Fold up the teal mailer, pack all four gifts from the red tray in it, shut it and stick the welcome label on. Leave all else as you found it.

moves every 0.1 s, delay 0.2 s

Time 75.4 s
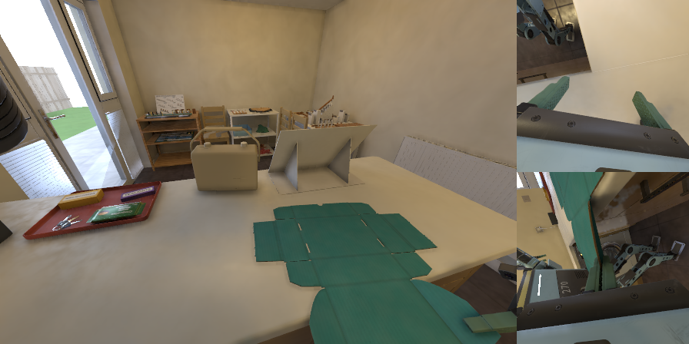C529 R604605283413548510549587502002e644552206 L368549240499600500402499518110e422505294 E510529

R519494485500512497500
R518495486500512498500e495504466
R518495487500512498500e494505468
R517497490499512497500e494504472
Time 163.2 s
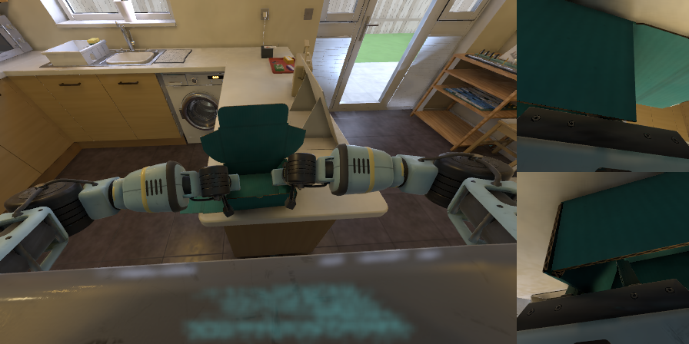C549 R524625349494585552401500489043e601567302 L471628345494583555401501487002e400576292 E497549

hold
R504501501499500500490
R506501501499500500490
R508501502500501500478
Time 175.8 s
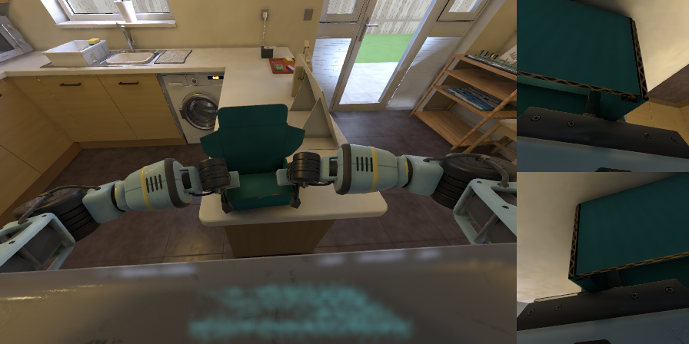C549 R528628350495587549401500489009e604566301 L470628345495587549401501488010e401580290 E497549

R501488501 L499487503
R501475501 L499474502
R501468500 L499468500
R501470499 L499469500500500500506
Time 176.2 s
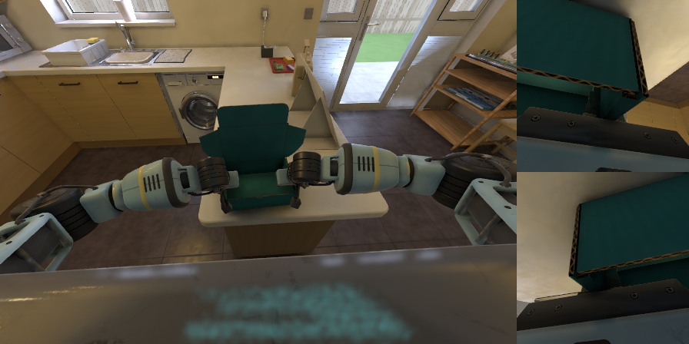C549 R528624349495587549401500490009e604563301 L470624344495587549401501488009e400577290 E497549

R501470500 L499470500
R501470501 L499470500
R501470501 L499470500
R502472500 L499471500
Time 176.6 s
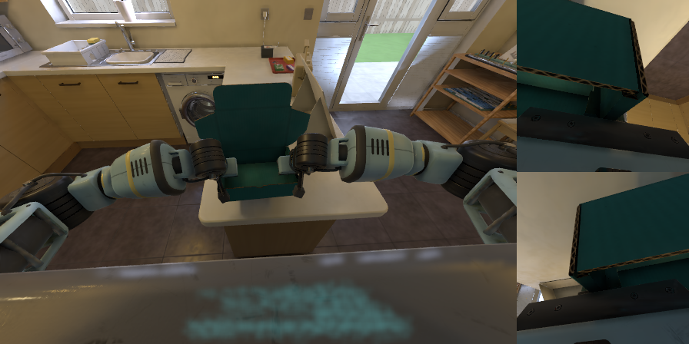C549 R528610350495587549401500489009e605557302 L470610345495587550401501488009e400571294 E497549

R502483500 L499483500
L499495501
hold
hold
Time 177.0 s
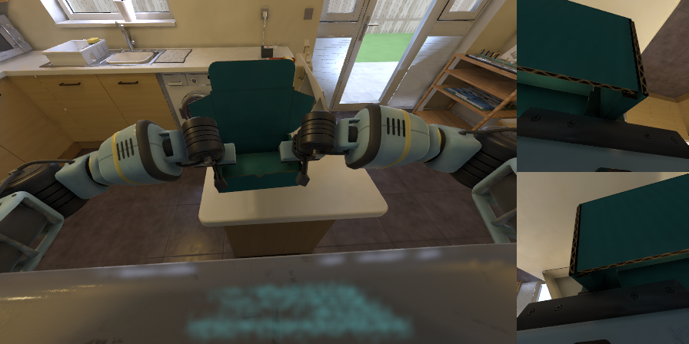C549 R528600350495587549401500489009e605553303 L470600345495587550401501488009e400567295 E497549

hold
Le496489501
Le494477503
Le493471504
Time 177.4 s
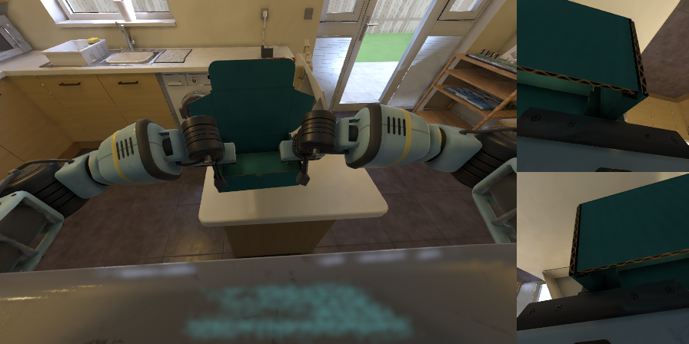C549 R528600350495587549401500489009e605553302 L470600345495587550401501489009e400565296 E497549

Le495470503
L498501500e496470503
Le497468502
Le499470502
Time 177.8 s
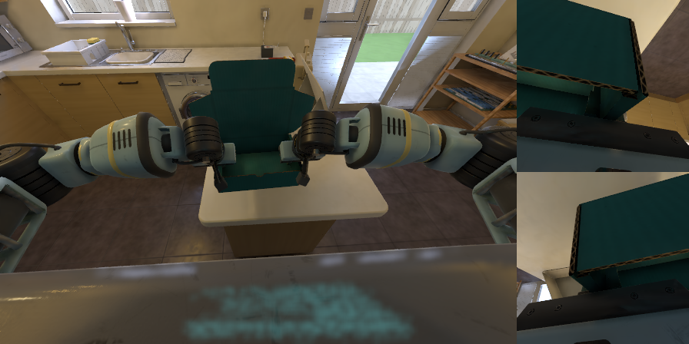C549 R528600350495587549401500489009e606553302 L470600345495587550401501489009e399553297 E497549

Le500471500
L498501500
hold
hold
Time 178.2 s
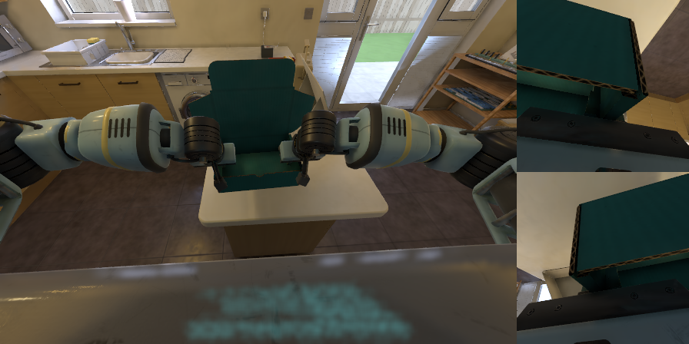C549 R528600350495587549401500489009e605553302 L470600345495587550401501489009e399542298 E497549

hold
hold
hold
B500498496
B501493488
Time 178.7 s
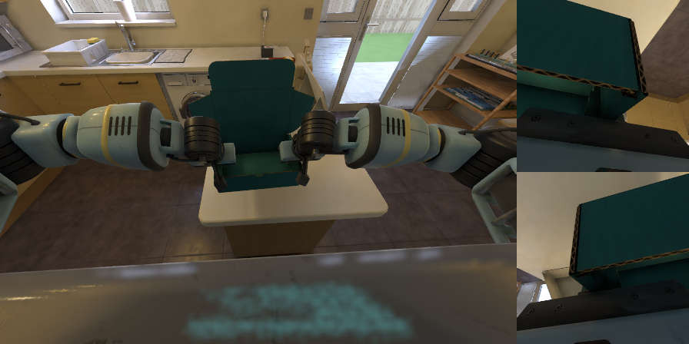C549 R528600350495587549401500489009e605553302 L470601345495587550401501489009e399542298 E497549

B502488478
B503483469
B504478461
B504474454
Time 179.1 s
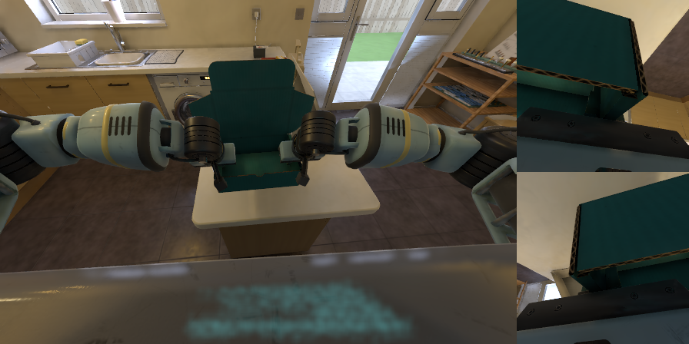C549 R528600350495587549401500489009e606553302 L471601345495587550401501489009e400542298 E497549

B504471448
R503500500 B504468443
B504466438
B504464434
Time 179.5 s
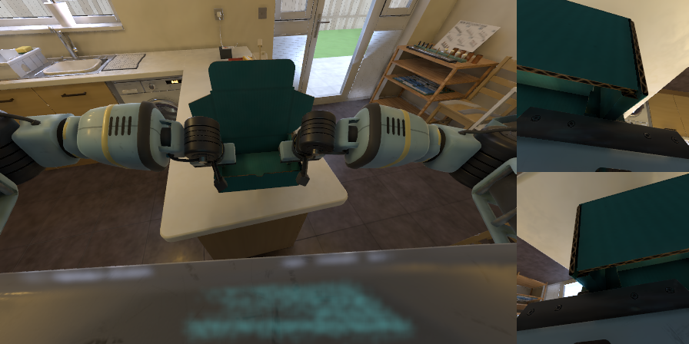C549 R528600350495587549401500489009e606553302 L471601345495587550401501489009e399542298 E497549

B505462432
B505462432
B504463433
B504463434
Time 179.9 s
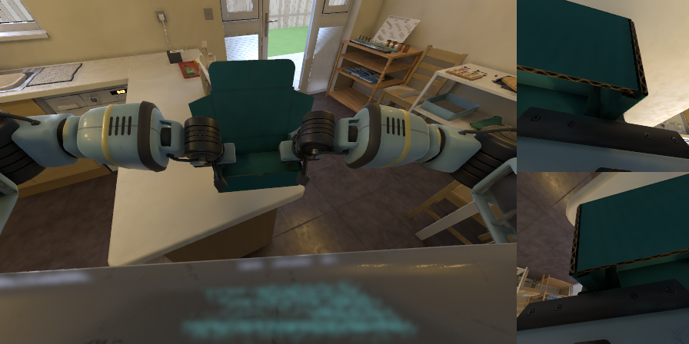C549 R528601350495587549401500489009e605553302 L470601345495587549401501489009e399542298 E497549

B504465437
B504467441
B504470446
B504474452
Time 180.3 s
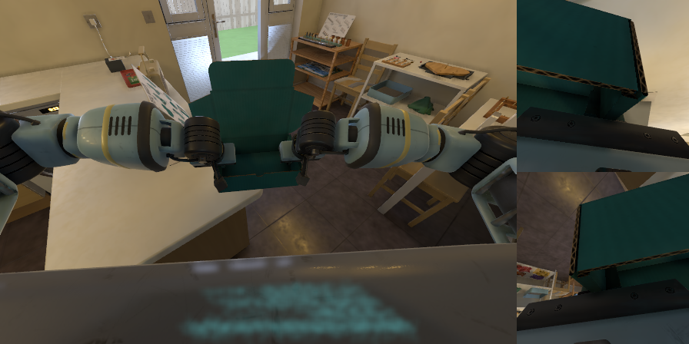C549 R528601350495587549401500489009e605553302 L470601345495587549401501488009e399542298 E497549

B504478459
B503482467
B502486475
B501491484
